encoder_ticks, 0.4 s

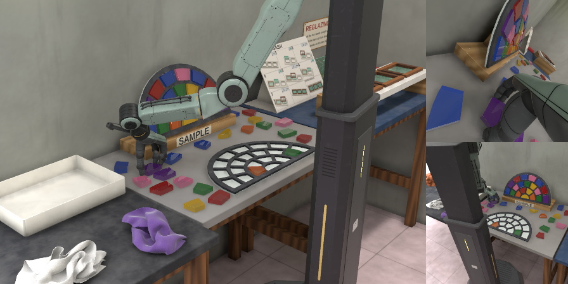R joints -34 22 59 -31 -102 123, 528 168 22, 0 0 -100, 2 -100 0, 74, tips 20 9 149, 31 101 150, 8 103 150, -13 48 80. Torso joints 791. Base. Camera -677 1703 927, 48 -79 -39, -85 -53 1
1659,2294,2725,1696,892,3442,74,20,9,149,31,101,150,8,103,150,-13,48,80,791,0,0,2048

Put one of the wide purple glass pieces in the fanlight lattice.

1659,2292,2728,1696,892,3441,51,20,16,149,30,96,150,8,97,150,-13,48,79,791,0,0,2048
